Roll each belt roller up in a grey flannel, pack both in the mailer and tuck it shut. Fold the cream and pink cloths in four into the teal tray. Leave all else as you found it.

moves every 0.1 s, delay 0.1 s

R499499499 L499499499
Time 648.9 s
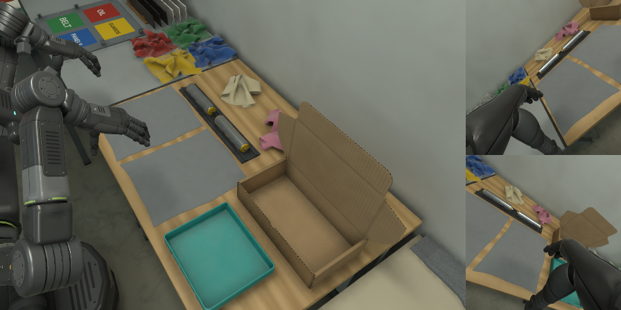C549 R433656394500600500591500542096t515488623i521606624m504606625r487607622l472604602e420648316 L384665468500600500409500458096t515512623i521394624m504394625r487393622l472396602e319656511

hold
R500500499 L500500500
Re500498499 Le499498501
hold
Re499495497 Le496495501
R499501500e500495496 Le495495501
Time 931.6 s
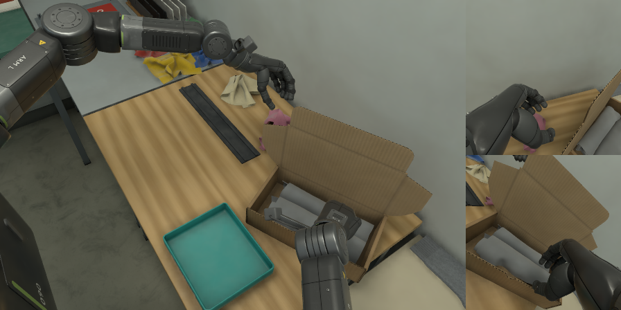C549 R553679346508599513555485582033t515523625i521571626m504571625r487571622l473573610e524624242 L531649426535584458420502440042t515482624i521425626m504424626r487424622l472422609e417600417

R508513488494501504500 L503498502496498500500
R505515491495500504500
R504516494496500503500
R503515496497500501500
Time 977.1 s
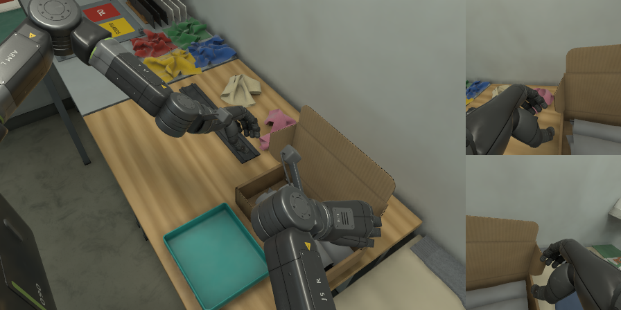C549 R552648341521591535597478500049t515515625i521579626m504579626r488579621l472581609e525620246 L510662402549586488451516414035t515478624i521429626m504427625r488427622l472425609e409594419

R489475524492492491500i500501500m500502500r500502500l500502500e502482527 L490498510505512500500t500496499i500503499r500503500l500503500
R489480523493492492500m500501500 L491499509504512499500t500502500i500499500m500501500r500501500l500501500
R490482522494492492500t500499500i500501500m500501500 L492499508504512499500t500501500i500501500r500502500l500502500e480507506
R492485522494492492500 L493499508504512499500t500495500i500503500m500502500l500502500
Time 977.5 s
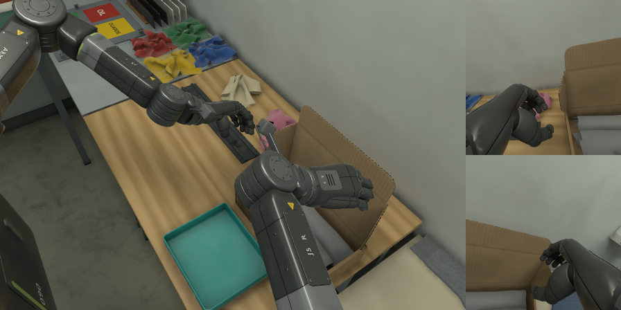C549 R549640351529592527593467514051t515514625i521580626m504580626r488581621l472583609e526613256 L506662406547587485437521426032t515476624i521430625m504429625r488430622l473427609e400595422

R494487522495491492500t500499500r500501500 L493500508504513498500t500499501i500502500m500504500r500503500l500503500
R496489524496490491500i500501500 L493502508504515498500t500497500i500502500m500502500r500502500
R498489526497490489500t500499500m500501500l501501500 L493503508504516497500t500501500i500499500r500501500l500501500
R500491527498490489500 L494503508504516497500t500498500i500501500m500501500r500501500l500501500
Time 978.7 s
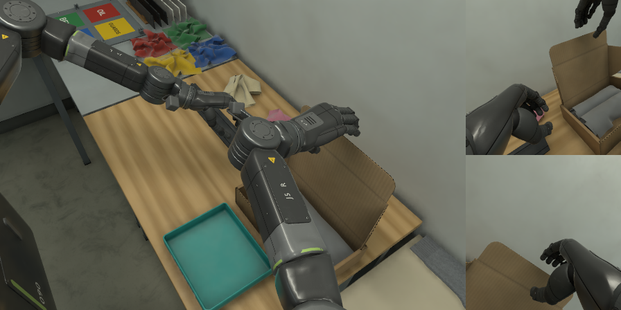C549 R549631376548582530569443544055t515512625i521582626m504582625r488582621l473585609e523608272 L500666414544586474413534465016t515467623i521436625m504436625r488435622l473433609e387600424

Lt501492498i500504499m500502499
Lt501489497i499506498
Lt500504501i500499500m500500501
R500499498 Lm500498501
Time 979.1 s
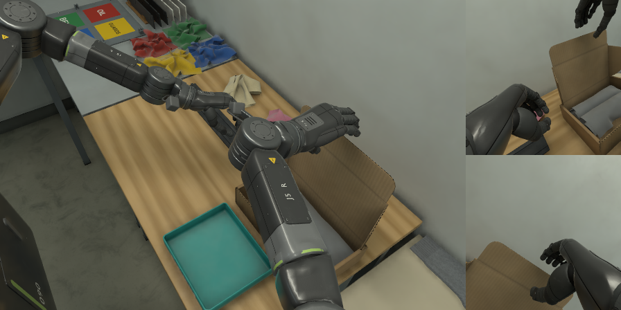C549 R549631376548582530569443544055t515512625i521582626m504582625r488582621l473585609e523608272 L500666414544586474413534465008t516461622i521440624m504437624r488435622l473433609e387600424

L501498498i500496502
R501499497
hold
hold
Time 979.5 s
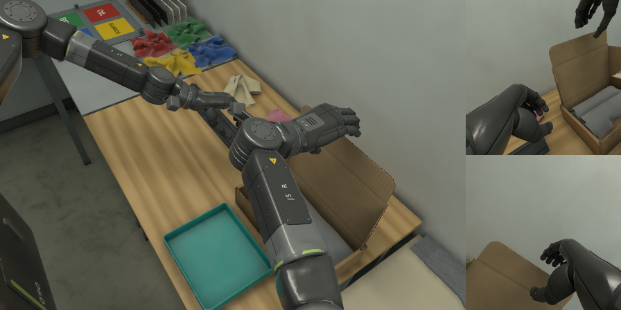C549 R549631376548582530569443544055t515512625i521582626m504582625r488582621l473585609e523608271 L501666414544586474413534465019t515470624i521436626m504435625r488435622l473433609e388600424

hold
hold
R501501500503500496500t500501500m500499500r500498500l500497500
R504504502505499492500t501506499i500497499m500498499r500496500l500495500
R508507503507499489500t500502500i500498500m500498500r500498500l500499500
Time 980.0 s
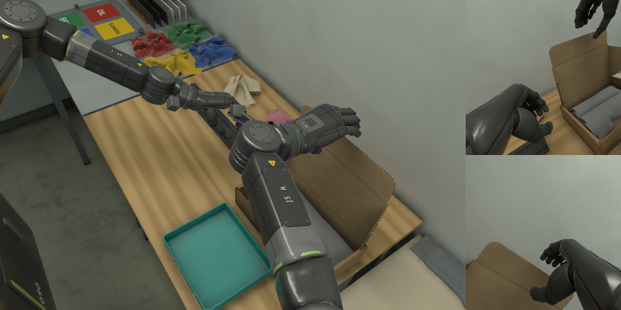C549 R550632377552578533566438543053t515513625i521581625m504581625r488580621l473582609e523610271 L501666414544586474413534465019t515470624i521436626m504435625r488435622l473433609e388600424

R510507504509499487500t500503500i500498500r500495500l500496500
R508509504509499487500t501513499i500493500m500495500e499515501
R506510503508500488500t500504500i500495500r500496500
R505510503507500489500t500502500i500496500m500495500l500497500
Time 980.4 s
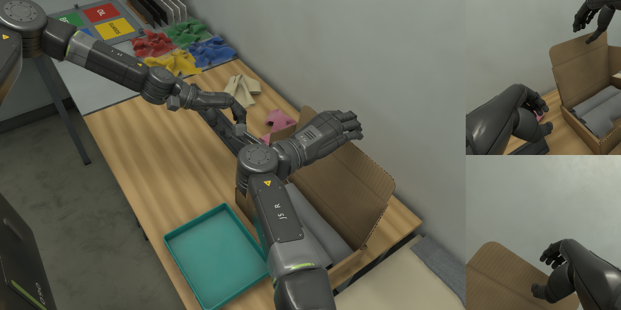C549 R554635379565563542553423535038t516523624i521575625m504577625r488576621l473578609e523617272 L501666414544586474413534465019t515470624i521436626m504435625r488435622l473433609e388600424

R504511501506500491500t500503500i500497500m500498500r500498500l500497500
R504512500506500492500t500510498i500495499m500498500
R503512500506500493500t500501500i500497500m500496500r500497500l500497500
R501510500504500494500t500501500i500498500m500498500
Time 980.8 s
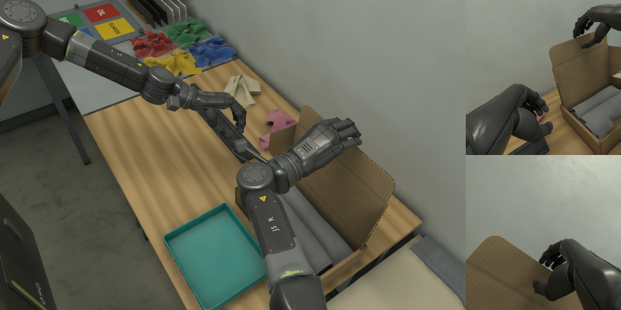C549 R556640380572551547543414528030t515527623i521571625m504574625r488574621l473575609e522624273 L501666414544586474413534465019t515470624i521436626m504435625r488435622l473433609e388600424

R500507500503500495500t500495501i500501500m500498500
R500504499
hold
hold
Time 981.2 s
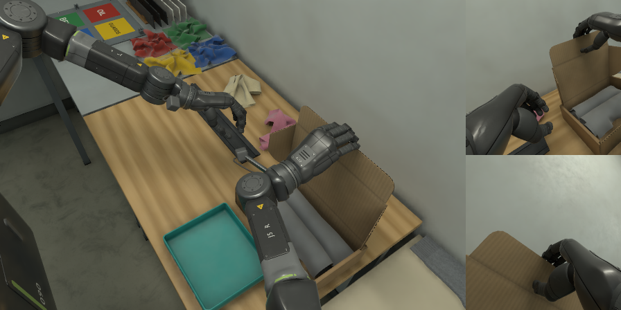C549 R556642381574547548539412526034t515523624i521572625m504572625r488572621l472575609e521626273 L501666413544586474413534465019t515470624i521436626m504435625r488435622l473433609e388600424

hold
R501501499t500502500i500501500r500499500l500501500
R501503498501500499500t500506499i500498500m500499500l500500499
R500505498t500510498i500496500m500498500r500498500l500500499
R500507498501500499500t501511497i499494499m500497499r500499500l500499500
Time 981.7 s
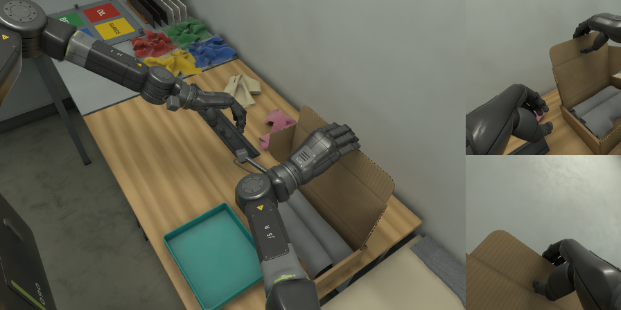C549 R556643381575545549538411525030t515526624i521572625m504571625r488572621l472578609e521627273 L501666414544586474413534465019t515470624i521436626m504435625r488435622l473433609e388600424

R500508498501500498500t501508498l500497501
R500510498501500499500t501507499m500498500l500497501
R501511498501500500500i500493499l500498500e498504502
R501513498501500500500r500498500l500498500e498503502
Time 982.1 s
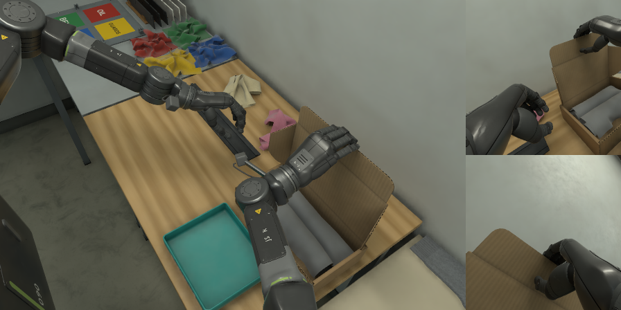C549 R556644381576542549535409523025t516532623i521575625m504569625r488574622l472581609e520628274 L500665413544586474413534465019t515470624i521436626m504435625r488435622l473433609e388600424

R501500499500500500500t500503499r500498500l500498500
Rt500501499i500492499
hold
Rt500503500i500493500m500499500r500498499l500498500
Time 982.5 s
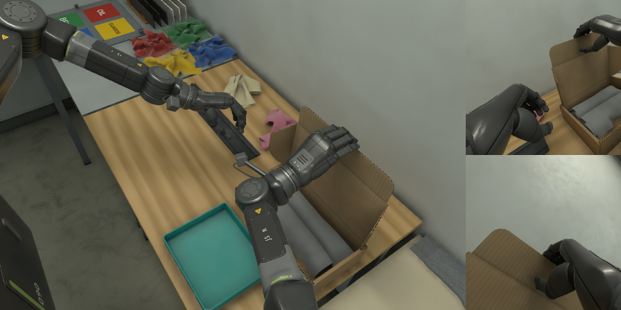C549 R556643381576542549535409524024t516532622i521573625m504568625r488573622l472580609e520627274 L501666414544586474413534465019t515470624i521436626m504435625r488435622l473433609e388600424

hold
hold
Rt500502500r500499500l500498501
R500502498502500498500t500499500i500495499
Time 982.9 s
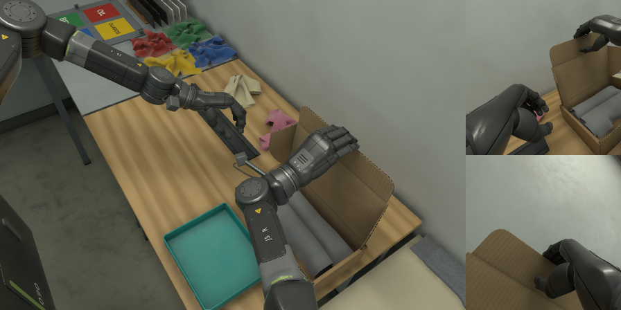C549 R556643381576542550535409523024t515532623i521573626m504568625r488573621l472579609e520627274 L501665413544586474413534465019t515470624i521436626m504435625r488435622l473433609e388600424

R499503498503500495500t500498500m500501500
R498504497505500493500t500497500i500496499l500501500
R498504497506500491500
R498505496507500490500t500497501l500498500
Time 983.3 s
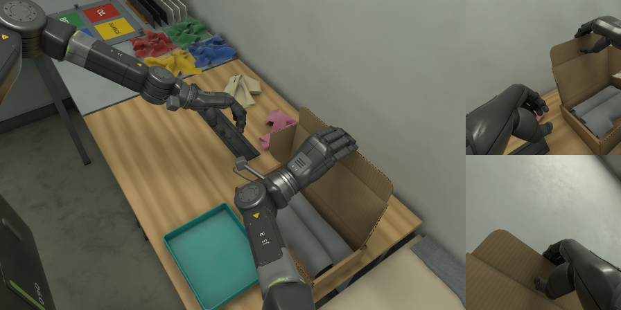C549 R555643380579532552527405518026t515530623i521573625m504569625r488573622l473580609e519631275 L501666414544586474413534465019t515470624i521436626m504435625r488435622l473433609e388600424

R498505496507500490500t500495501i500496500r500497500l500495500
R498505496507500490500t500498501i500498500m500499500r500499500l500501500
R498505496506500491500t500503499i499495499m500498499r500498499l500499500
R498505496505501493500
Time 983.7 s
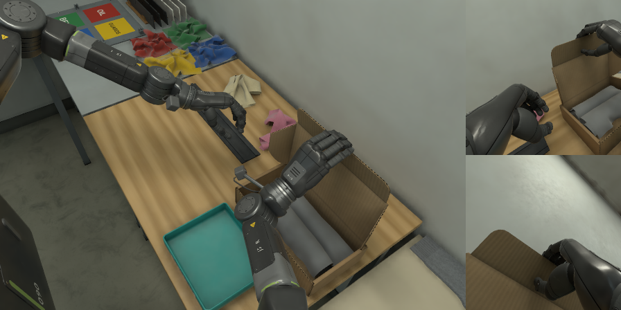C549 R554644379582516554514401509028t515529623i521575626m504569625r487574622l473580609e517635276 L501666413544586474413534465019t515470624i521436626m504435625r488435622l473433609e388600424

R498504496504501495500l500499500
R498504496t501505499i500493499m500498500r500498500
R498505496500500500500t501508499i500492499m500497500
R498506495498500503500t501509499
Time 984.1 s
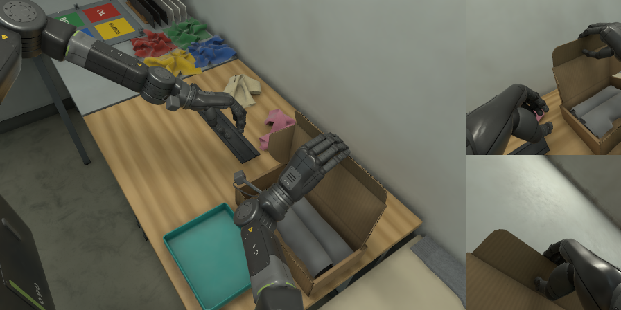C549 R553644378583512555510401507026t515530623i521574625m504568625r487574622l473581609e517636276 L501666413544586474413534465019t515470624i521436626m504435625r488435622l473433609e388600424

R497507495497500504500t501508499
R497509496497500505500t501503499i500492499
R497511496497500506500t500499500i500494499m500498499r500498499l500499500
R498512496496501507500t500495501i500495500m500499500
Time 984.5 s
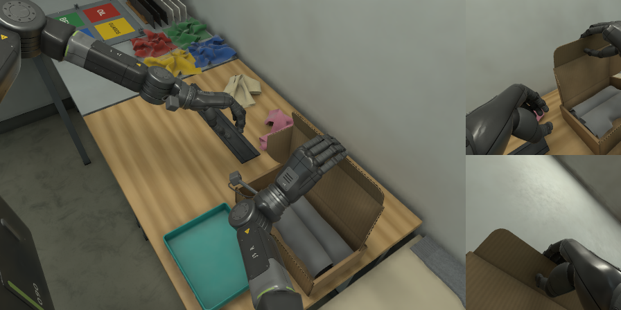C549 R551645377582518554515402510022t516535622i521576625m504569625r487575622l473582609e518636274 L500665413544586474413535465019t515470624i521436626m504435625r488435622l473433609e388600424

R498513496495501508500t499489502i500493500m500501500r500494500l501489500e502498496
R498511497495500508500i500490500m500501500r500494500l501486500
R499509497496500507500t499491501i499488499m500501500r500495500l501485500
Rt500496501i499489499l500486500
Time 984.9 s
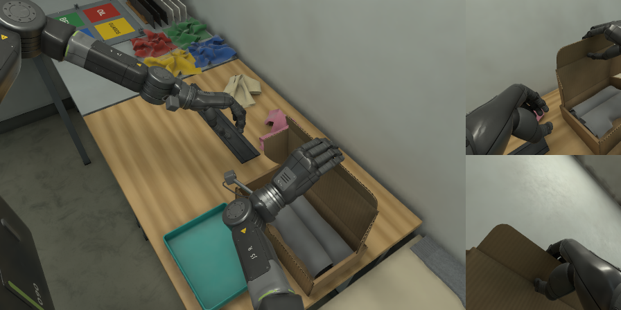C549 R549647376580529552524404516031t515525624i521573626m504570625r487569622l473578608e519634272 L500665413544586474413534465019t515470624i521436626m504435625r488435622l473433609e388600424

Rt500499501r500501500l500487500
Ri500495499l499490500
R501500499500500500500l500490500
Rt501502500i500498500
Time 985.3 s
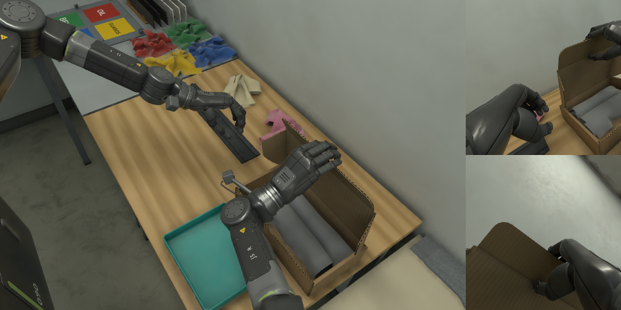C549 R549647376580531551525405518029t514523625i521565625m504570625r487570622l472571609e519634272 L500665413544586474413535465019t515470624i521436626m504435625r488435622l473433609e388600424

Rt501502499l500492500
Rt501503499i500501500
Rt501504499i501502500l500494500
Rt501505499i501503500
Ri500503500l500495501
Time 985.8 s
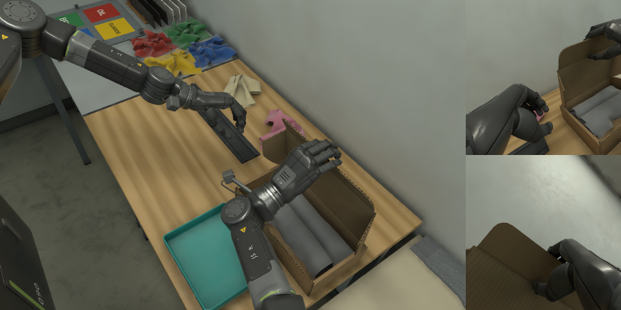C549 R549647376580530551525405518031t515522625i521567625m504570625r487570622l471570609e519634272 L501666413544586474413534465019t515470624i521436626m504435625r488435622l473433609e388600424

Rt501506499i500503500
Rl500495500
Rt501506499
hold
Rt501507499
Rl501495500
hold
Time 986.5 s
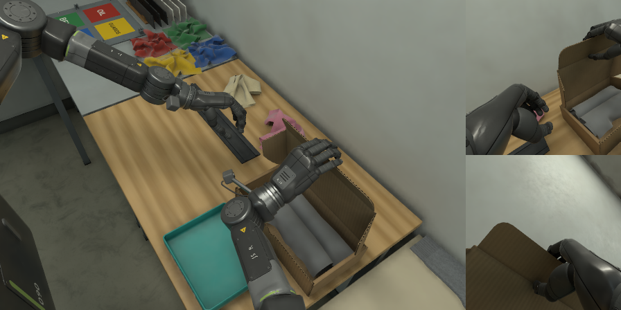C549 R549647376580531551524405518031t515523624i521569625m504570625r487570622l471571610e519634272 L501666413544586474413534465019t515470624i521436626m504435625r488435622l473433609e388600424

Rt501507499
Rt501507499
Rl501494499
Rt501508499
hold
Rl501494500
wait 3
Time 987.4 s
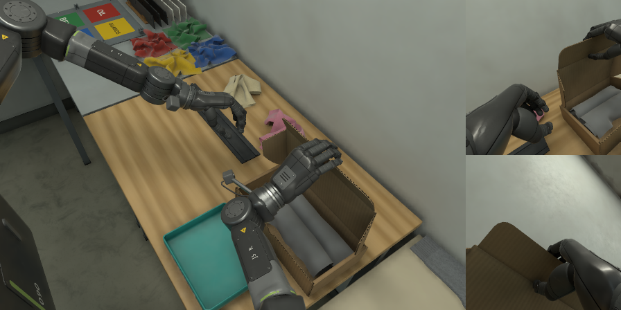C549 R549647376580531551525405518030t515524625i521569625m504570625r487570622l472572609e519634272 L501666414544586474413534465019t515470624i521436626m504435625r488435622l473433609e388600424

hold
Rl502493500
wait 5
Rt501508498
Rl501493499
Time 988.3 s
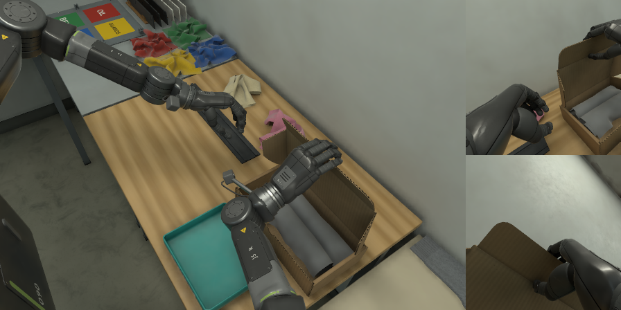C549 R549647376580531551525405518030t515524624i521569625m504570625r487570622l473572609e519634272 L501666413544586474413534465019t515470624i521436626m504435625r488435622l473433609e388600424

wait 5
Rl501494500
hold
hold
Rt500508499
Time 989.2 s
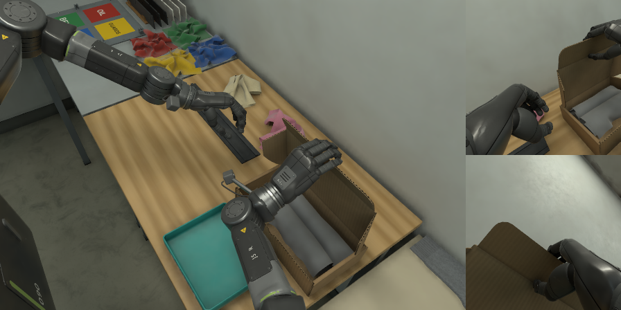C549 R549647376580531551525405518030t515525624i521569625m504570625r487570622l473571609e519634272 L501666414544586474413534465019t515470624i521436626m504435625r488435622l473433609e388600424

Rl501493501
hold
Rl501493500
hold
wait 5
